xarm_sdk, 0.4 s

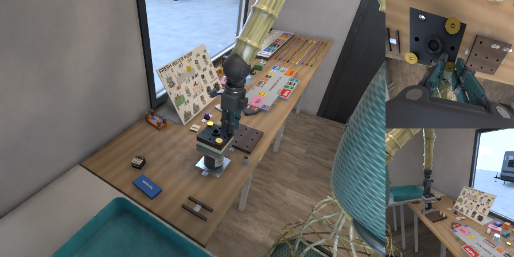R 537 47 193, -1 1 -100, 5 -100 -1, 21. Base. Camera 193 676 744, 50 -60 -63, -77 -64 0
arm.set_servo_cartesian([537.5, 46.9, 193.4, -179.5, 0.4, 3.0])
arm.set_gripper_position(161)
base.move(0.0, 0.0, 0.0)

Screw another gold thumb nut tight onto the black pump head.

arm.set_servo_cartesian([538.9, 45.2, 194.2, -180.3, -0.1, -45.0])
arm.set_gripper_position(87)
